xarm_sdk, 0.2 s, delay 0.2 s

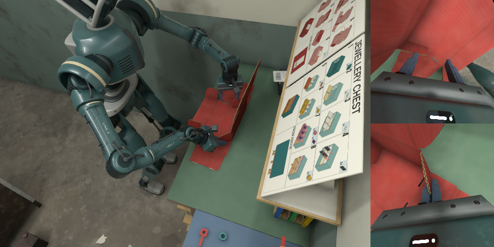R 521 -84 24, 61 42 -67, 59 -81 3, 3. L 492 134 80, 2 0 -100, -93 -36 -2, 67. Base. Camera 676 -692 1041, -28 52 -81, 93 34 -11
right.set_servo_cartesian([521.3, -83.6, 24.3, 177.6, -47.5, 37.9])
right.set_gripper_position(21)
left.set_servo_cartesian([492.3, 134.2, 80.3, -178.9, -0.3, -68.8])
left.set_gripper_position(521)
base.move(0.0, 0.0, 0.0)

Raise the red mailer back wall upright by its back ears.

right.set_servo_cartesian([526.9, -92.6, 22.6, 176.9, -46.5, 35.6])
right.set_gripper_position(0)
left.set_servo_cartesian([486.7, 132.1, 73.7, -181.7, 0.3, -69.2])
left.set_gripper_position(509)
base.move(-0.2, 0.0, 0.0)
